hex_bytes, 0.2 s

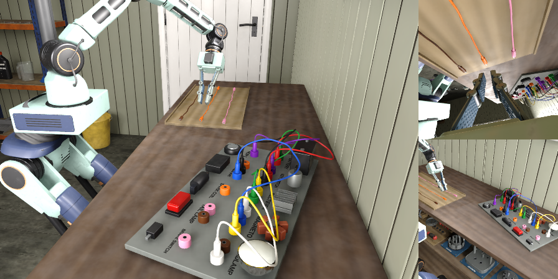R -18 356 1190, -17 77 -61, 96 1 -27, 15. Base. Camera 446, 0 40 91, 100 0 0

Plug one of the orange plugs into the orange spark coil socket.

95A79881877B6E5779E33800800800
